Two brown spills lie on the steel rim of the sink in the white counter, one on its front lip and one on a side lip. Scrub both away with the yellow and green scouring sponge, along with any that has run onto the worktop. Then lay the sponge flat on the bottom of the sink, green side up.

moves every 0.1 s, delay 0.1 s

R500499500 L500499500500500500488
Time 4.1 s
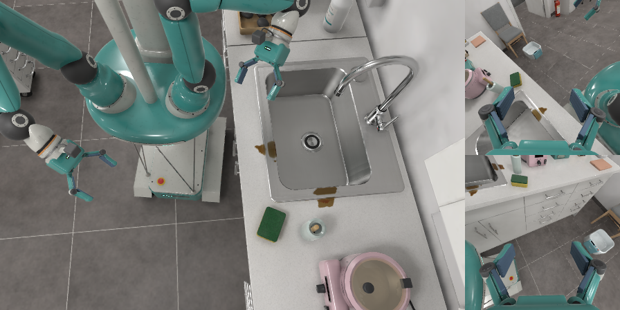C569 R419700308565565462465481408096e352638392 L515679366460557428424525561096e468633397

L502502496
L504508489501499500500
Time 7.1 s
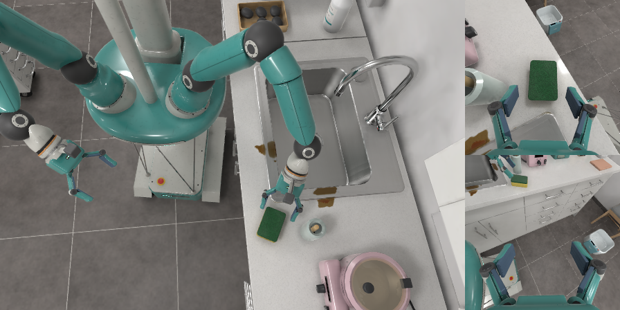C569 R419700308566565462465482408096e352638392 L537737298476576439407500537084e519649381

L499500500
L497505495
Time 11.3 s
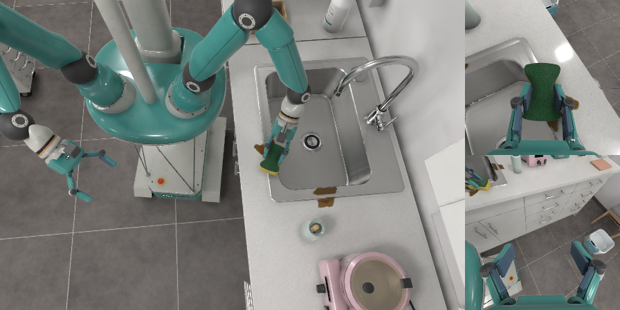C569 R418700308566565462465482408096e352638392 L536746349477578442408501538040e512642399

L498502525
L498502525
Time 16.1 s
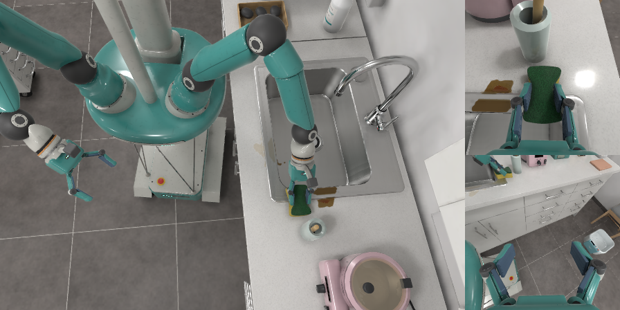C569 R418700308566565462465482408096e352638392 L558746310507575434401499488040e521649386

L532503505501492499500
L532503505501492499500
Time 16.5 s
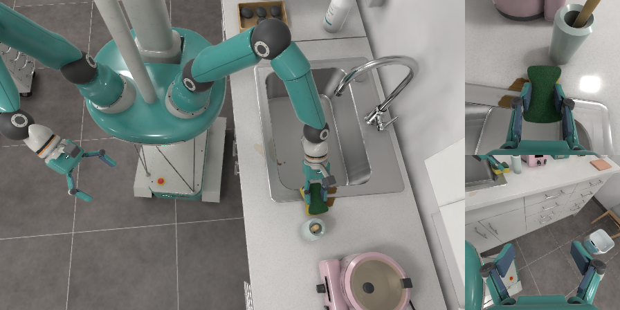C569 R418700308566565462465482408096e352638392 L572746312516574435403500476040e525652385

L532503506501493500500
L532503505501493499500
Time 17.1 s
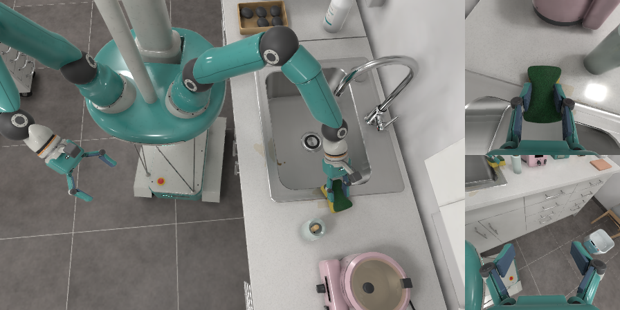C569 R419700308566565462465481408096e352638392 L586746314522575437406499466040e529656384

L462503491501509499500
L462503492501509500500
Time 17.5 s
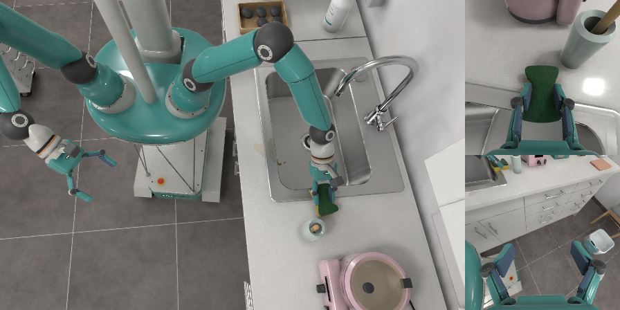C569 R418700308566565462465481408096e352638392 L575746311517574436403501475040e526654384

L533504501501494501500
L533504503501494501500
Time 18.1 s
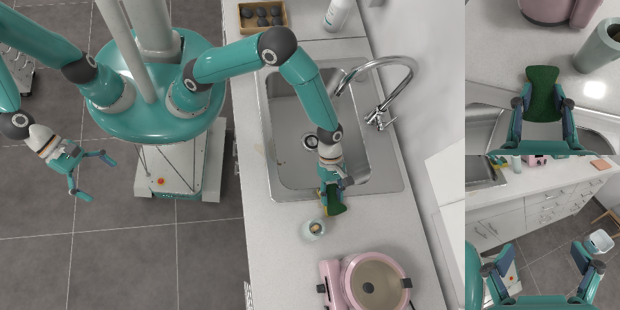C569 R418700308566565462465481408096e352638392 L578746311518574436404500473040e527654384

L462503499501509500500
L462504498501509501500
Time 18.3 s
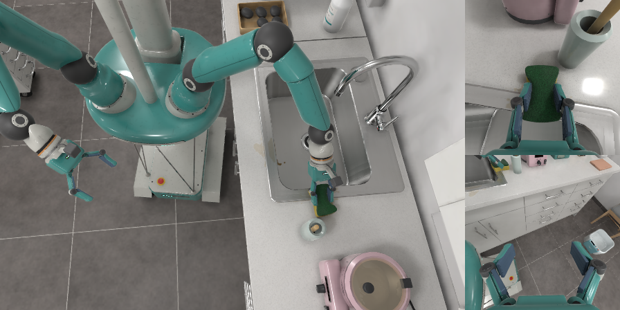C569 R418700308566565462465481408096e352638392 L572746311516574435403501477040e526653384

L461504498501509501500
L464502500501509501500
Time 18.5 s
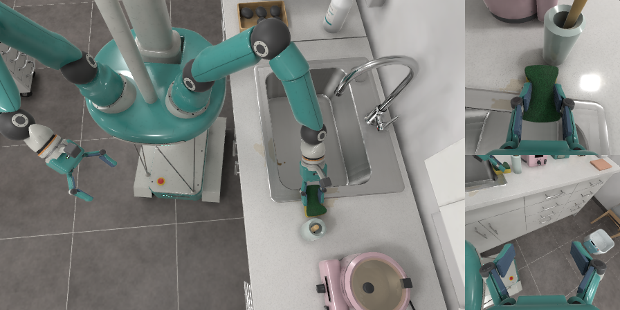C569 R419700308565565462465481408096e352638392 L562746310511575434401501485040e522650385

L477495504
L492487510500501502500
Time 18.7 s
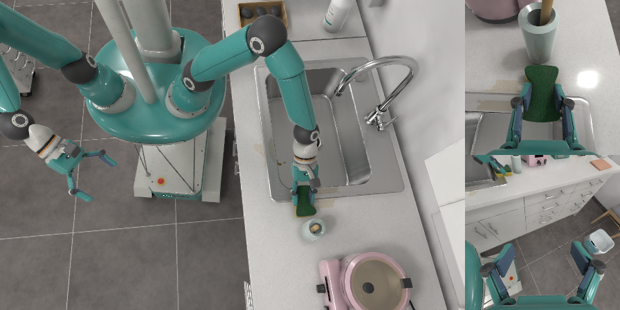C569 R418700308566565462465481408096e352638392 L558745310508575434401501489040e521650386

L501484521501496502500
L506484531501492501500
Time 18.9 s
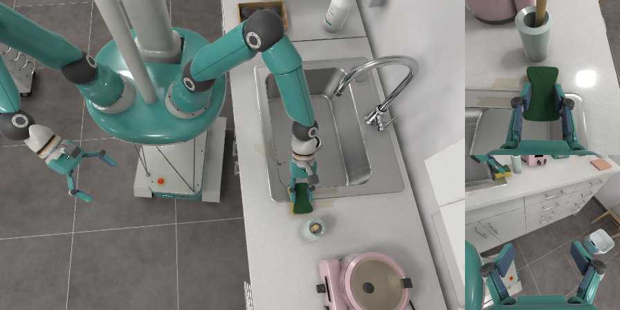C569 R419700308565565462465482408096e352638392 L557742313508575434401500488039e519648388

L508490539501490500500
L509498544502488500500
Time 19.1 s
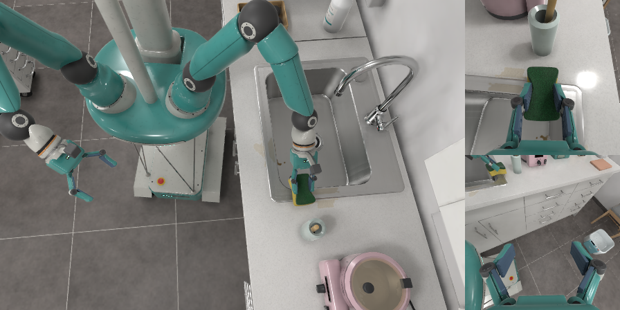C569 R418700308566565462465482408096e352638392 L559739323513576436402500479039e514643394

L508502542502489500500
L507502537501490500500
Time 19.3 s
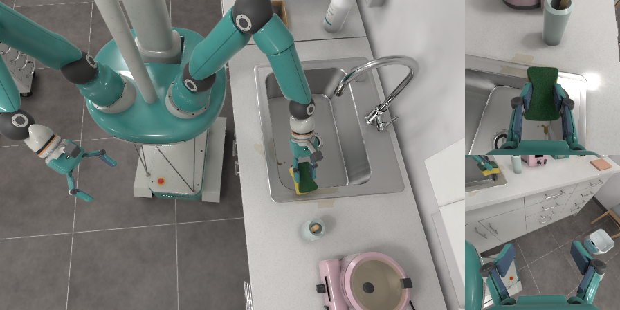C569 R419700308566565462465482408096e352638392 L560740330518576438404500472039e512642396

L506501531501493500500
L505501523501495501500
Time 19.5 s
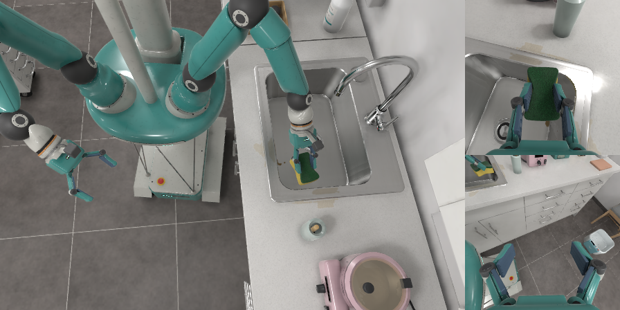C569 R419700308566565462465482408096e352638392 L561740339522577440406500465039e509640399

L503500512
L501500504
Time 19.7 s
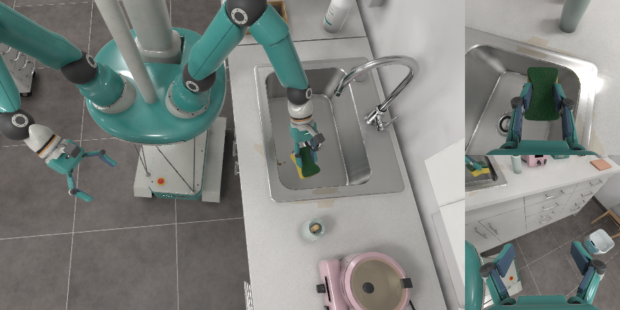C569 R419700308566565462465482408096e352638392 L562740342523577440407499463039e508640400

hold
hold
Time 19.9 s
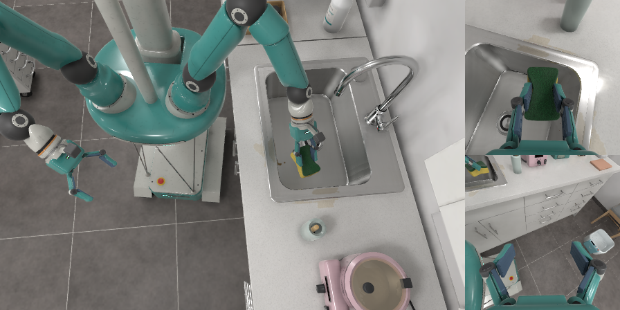C569 R419700308566565462465482408096e352638392 L562740342523577441407500463039e508640400

L502508502
L504518505
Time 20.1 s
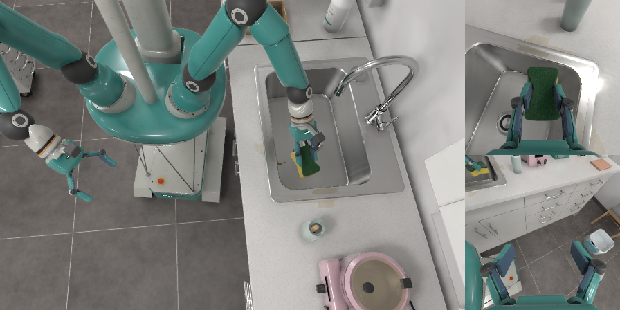C569 R418700308566565462465481408096e352638392 L562742343523577441407500463039e510641399

L506526506
L507531507499500499500
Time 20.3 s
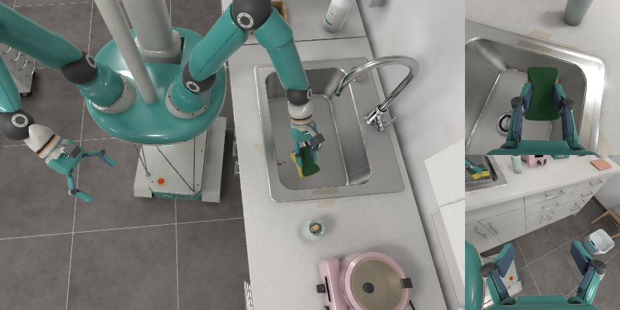C569 R419700308566565462465481408096e352638392 L564748344523577441407499463039e514643398

L507537508
L508541509
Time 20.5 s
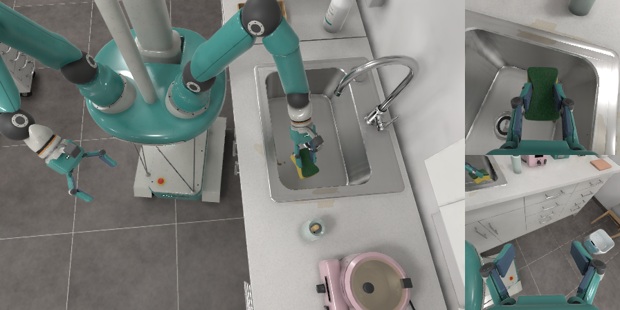C569 R418700308566565462465482408096e352638392 L565756346523576440407500463039e521648396

L508543508
L507543507499500499500
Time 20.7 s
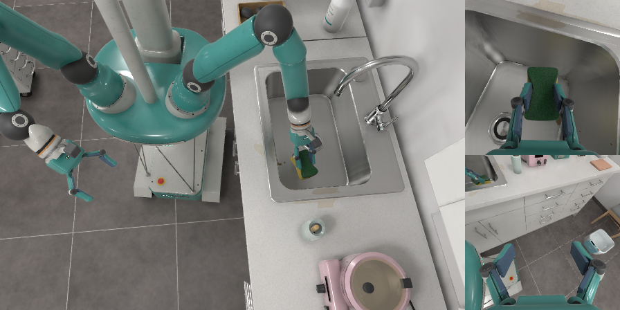C569 R419700308566565462465482408096e352638392 L567766347523576440407500463039e529654394

L504540505
L502536504
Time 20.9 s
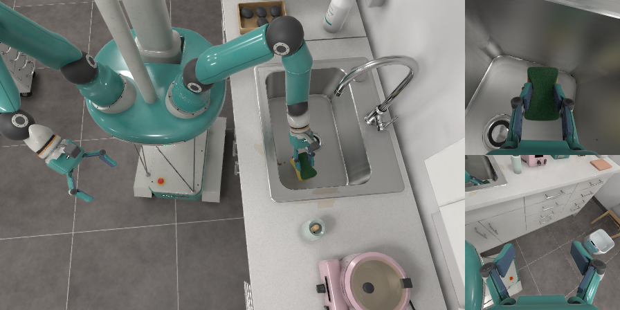C569 R419700308566565462465482408096e352638392 L568773348524576439407500463039e533658393

L502529502
L501523501
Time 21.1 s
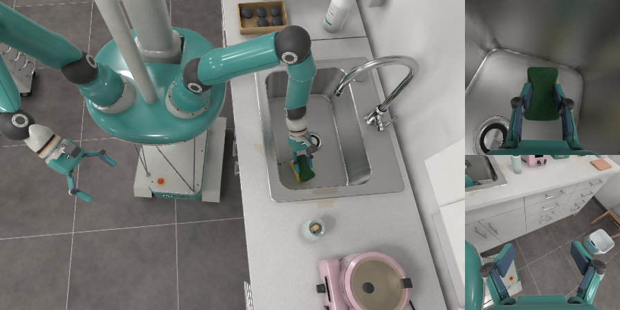C569 R419700308566565462465481408096e352638392 L568782349524576439407500463039e541667392

L500517501
L500512500
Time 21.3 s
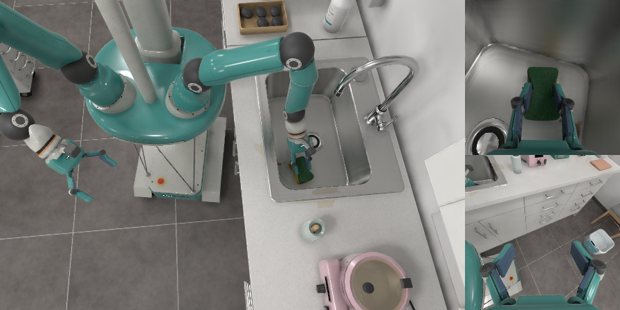C569 R419700308566565462465481408096e352638392 L568786349524576439407500463039e544671391

L500505500
hold
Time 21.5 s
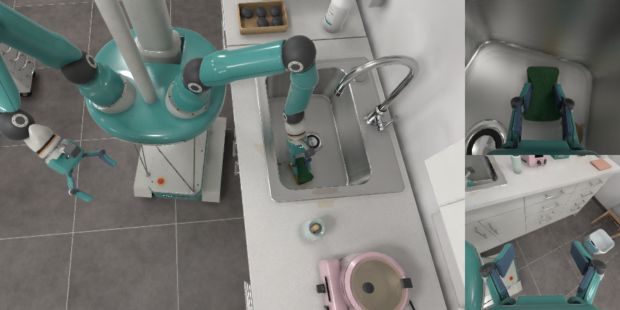C569 R418700308566565462465481408096e352638392 L568787349524575439407500463040e544672391

hold
L500499500500500500500
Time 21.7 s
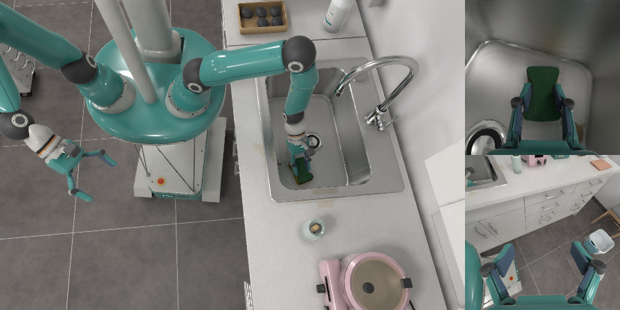C569 R418700308566565462465481408096e352638392 L568788349524575439407500463040e544672391

hold
hold
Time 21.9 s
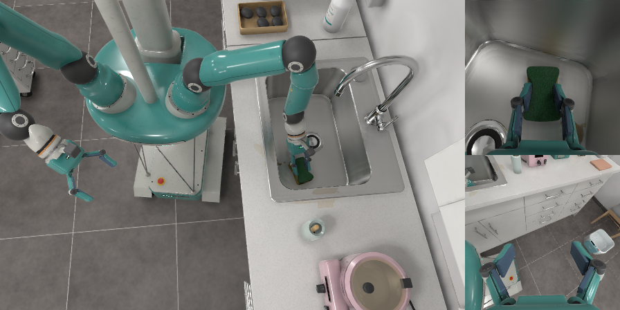C569 R418700308566565462465481408096e352638392 L568787349524575439407500463040e544672391

hold
L500499500
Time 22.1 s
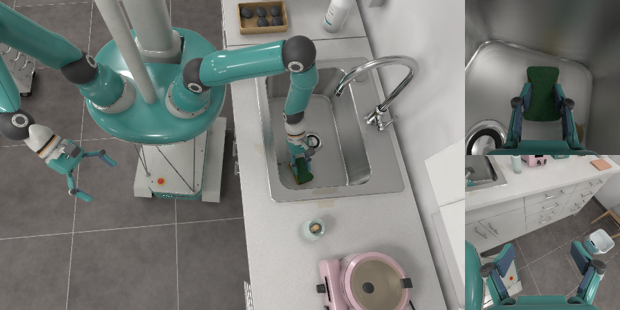C569 R418700308566565462465482408096e352638392 L568787349524575439407500463040e544672391

hold
hold
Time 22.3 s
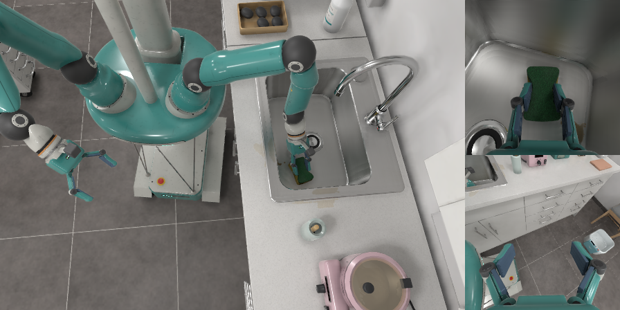C569 R418700308566565462465481408096e352638392 L568787349524575439407500463040e544672391

hold
L500499500500500500538
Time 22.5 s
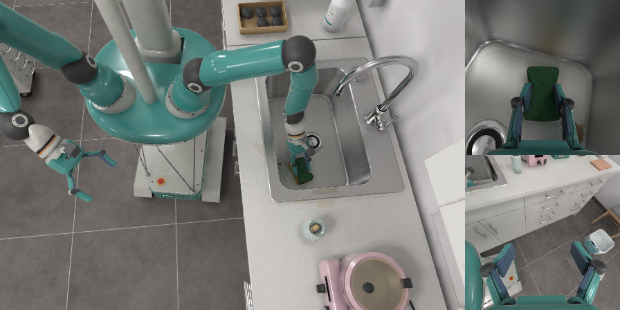C569 R418700308566565462465481408096e352638392 L568787349524575439407500463040e544672391

hold
hold
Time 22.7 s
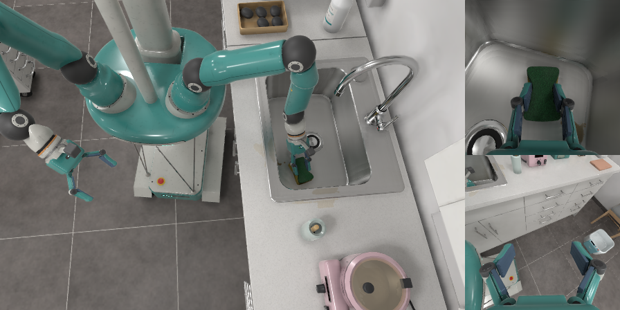C569 R418700308566565462465481408096e352638392 L569787349525575439407501463042e544672391

L500500500
hold
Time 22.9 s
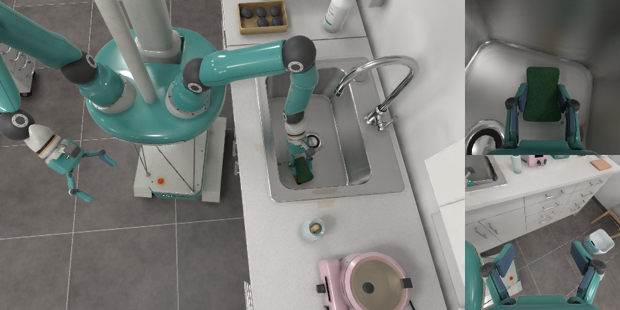C569 R419700308566565462465481408096e352638392 L569787349524575439407500463057e544672391

hold
hold
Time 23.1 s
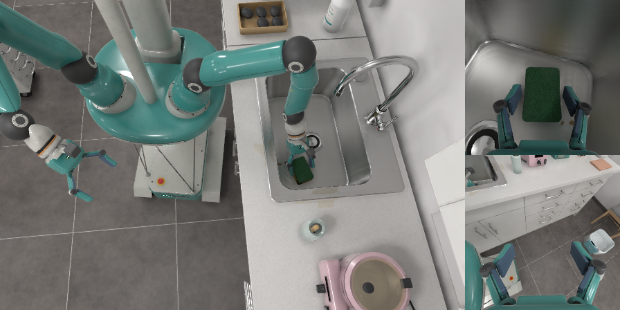C569 R419700308566565462465481408096e352638392 L569788349524575439407500463078e544673391

hold
L500497501
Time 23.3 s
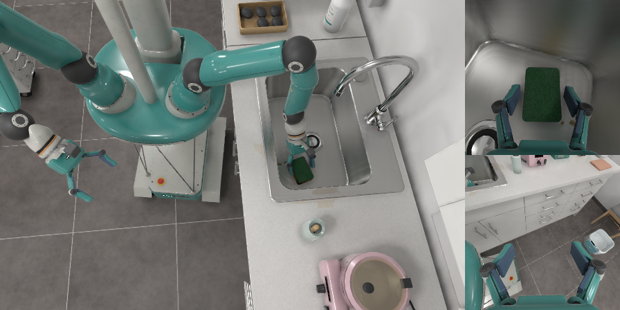C569 R419700308566565462465481408096e352638392 L569788349524575439407500463078e544672391

L499491501501500501500
L498483502
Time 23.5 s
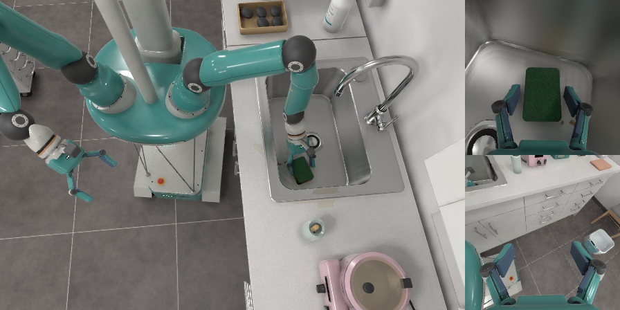C569 R419700308565565462465481408096e352638392 L568786349524576439407500463078e543671391

L498474502
L499466502
